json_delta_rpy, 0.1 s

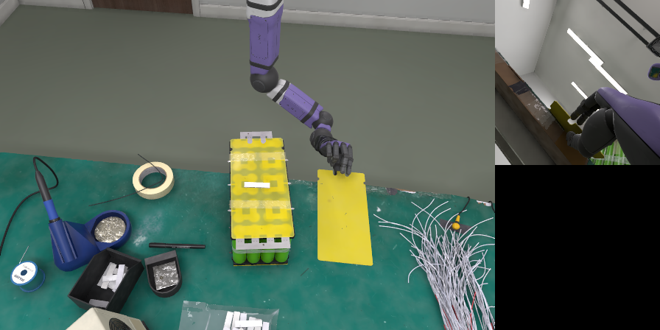R 362 252 3, 100 1 -6, 5 22 97, 20, tips 15 30 122, 24 65 123, 6 65 123, -8 31 78, -18 32 70. Base. Camera 1039 46 883, -61 -6 -79, -11 99 1

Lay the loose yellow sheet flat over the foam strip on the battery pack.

{"arm": {"position": {"x": 2.6, "y": 0.0, "z": 0.2}, "grip": 0.22}}
